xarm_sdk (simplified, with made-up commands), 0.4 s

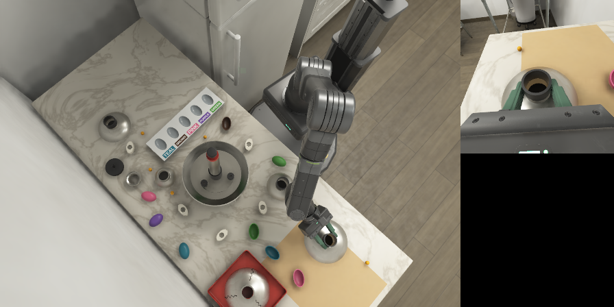R 357 495 41, -11 83 -55, 99 12 0, 46. Camera 672 336 1266, -17 -24 -96, -81 59 0
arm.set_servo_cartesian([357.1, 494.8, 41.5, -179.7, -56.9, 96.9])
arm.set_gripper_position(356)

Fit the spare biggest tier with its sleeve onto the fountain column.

arm.set_servo_cartesian([357.5, 494.9, 54.3, -180.3, -57.2, 97.4])
arm.set_gripper_position(304)
